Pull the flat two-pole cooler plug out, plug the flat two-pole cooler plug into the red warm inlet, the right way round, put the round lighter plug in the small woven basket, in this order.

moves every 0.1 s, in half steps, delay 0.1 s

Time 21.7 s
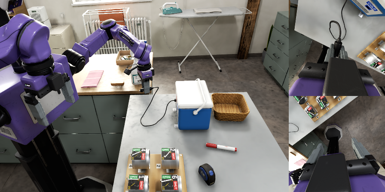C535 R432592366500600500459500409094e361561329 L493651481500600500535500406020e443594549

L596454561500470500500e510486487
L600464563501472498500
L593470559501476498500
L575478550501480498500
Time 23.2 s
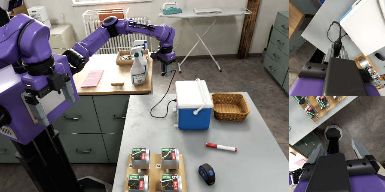C535 R432592366500600500459500409094e361561329 L517641496501600500556500417020e447588543

B528500500
B540500499
B550500499
B557500499
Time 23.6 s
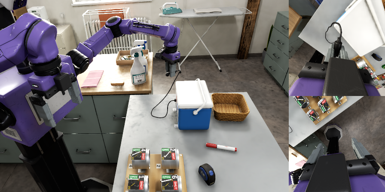C535 R443591361501600500459500409094e375561322 L528641491501600500556499417020e462588537

B562500500
B564500500
B564500500
B560500500
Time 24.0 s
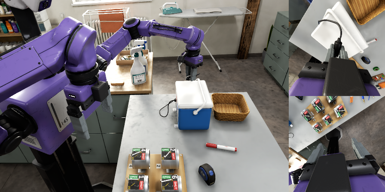C535 R468592350500600500459500409094e400561311 L553641480501600500556500417020e486588525

B554500500
B545500500
B533500500
B520500500
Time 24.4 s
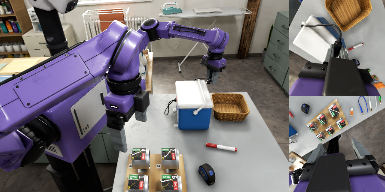C535 R487592341500600500459500409094e415561305 L572642471500600500556500417020e501588519

B508500500
hold
hold
hold
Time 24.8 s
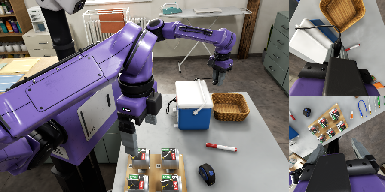C535 R490592340500600500459500409094e419561303 L576641469501600500556500417020e506588516

hold
L505502499
L513500506500496500500
L525498517500492500500
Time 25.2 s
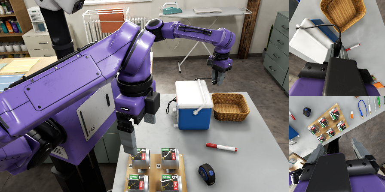C535 R491592339500600500459500409094e419561303 L576642469500600500556500417020e506588516

L545500530500484500500
L567502540500478500500
L580514546500472500500
L582524545500468500500
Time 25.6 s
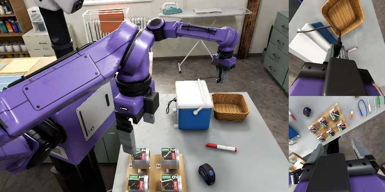C535 R490592340500600500459500409094e419561303 L584642475500600500565500424020e510586511

L573542542501466498500
L561556535501466498500e536522463
L544576527501466498500e532534475
L531590519501466498500
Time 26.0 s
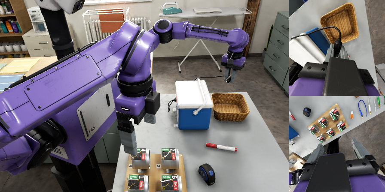C535 R491592340500600500459500409094e419561302 L597649482499600500579501438020e517588503

L519600514501466498500
L514596508499470497500
L507580504499476497500
L503556502499484497500
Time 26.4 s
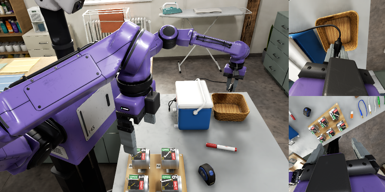C535 R491592340500600500459500409094e419561302 L600666484499600500589501455020e521594501

L501532503501490498500
hold
hold
hold
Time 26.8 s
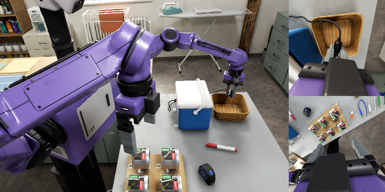C535 R491592340500600500459500409094e419561303 L601672484500600500592500460020e521595500

L501512498
L504528498
L504554498
L507572497
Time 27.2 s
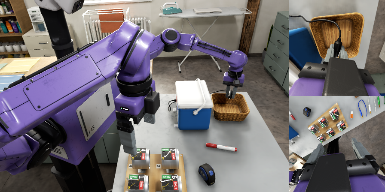C535 R491592340500600500459500409094e419561303 L601676484500600500592500460020e522597499

L505586499
L504590498e518548483
L501582498
L500570500
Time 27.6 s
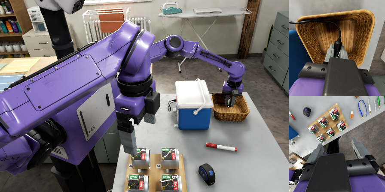C535 R491592340500600500459500409094e419561303 L602692484499600500592501460020e525604495

L500552500
L500536500
L501520498
hold
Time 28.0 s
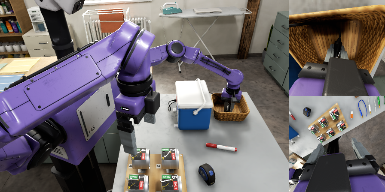C535 R491592340500600500459500409094e419561303 L602699484500600500592500460020e527608493

hold
hold
L497500501500500500516
hold
hold
